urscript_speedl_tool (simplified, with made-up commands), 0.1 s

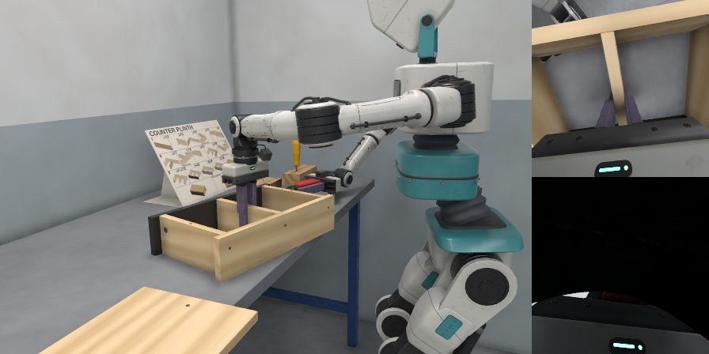R 85 354 1396, -73 -1 -69, 69 0 -73, 42. L -60 369 1116, -1 100 -1, -67 -1 -74, 18. Base. Camera 420, -1 21 98, 100 3 0

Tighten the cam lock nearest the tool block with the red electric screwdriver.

right: speedl(in_tool([0.001, 0.008, 0.013, 0.00, 0.00, 0.00]), a=5)
right: rq_move(191)
left: speedl(in_tool([-0.007, -0.016, 0.000, 0.00, 0.00, 0.00]), a=5)
left: rq_move(255)
set_base([0.000, 0.000, 0.00])
